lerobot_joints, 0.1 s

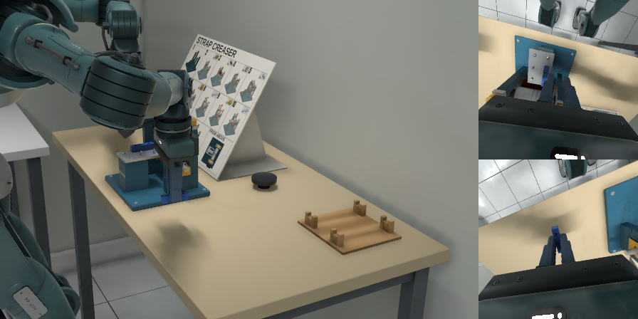R joints 62 81 -84 137 -109 78 -116, 286 -295 80, 0 1 -100, 13 99 1, 11. L joints 83 9 -89 116 -95 93 -73, 287 -37 152, -1 0 -100, 0 100 0, 18. Torso joints 430. Base. Camera -147 -1340 576, 45 82 -35, 88 -48 1
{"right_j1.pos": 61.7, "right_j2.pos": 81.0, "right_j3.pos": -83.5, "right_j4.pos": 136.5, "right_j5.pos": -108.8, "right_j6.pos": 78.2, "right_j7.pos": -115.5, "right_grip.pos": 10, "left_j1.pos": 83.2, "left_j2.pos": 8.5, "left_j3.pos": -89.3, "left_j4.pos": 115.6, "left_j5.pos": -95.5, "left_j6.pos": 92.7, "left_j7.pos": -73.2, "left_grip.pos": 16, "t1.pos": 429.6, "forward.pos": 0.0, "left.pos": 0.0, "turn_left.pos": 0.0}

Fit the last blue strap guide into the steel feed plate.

{"right_j1.pos": 66.3, "right_j2.pos": 81.2, "right_j3.pos": -78.7, "right_j4.pos": 139.0, "right_j5.pos": -101.3, "right_j6.pos": 84.5, "right_j7.pos": -114.8, "right_grip.pos": 6, "left_j1.pos": 83.3, "left_j2.pos": 15.6, "left_j3.pos": -88.9, "left_j4.pos": 126.1, "left_j5.pos": -94.7, "left_j6.pos": 93.3, "left_j7.pos": -69.8, "left_grip.pos": 16, "t1.pos": 429.5, "forward.pos": 0.0, "left.pos": 0.0, "turn_left.pos": 0.0}
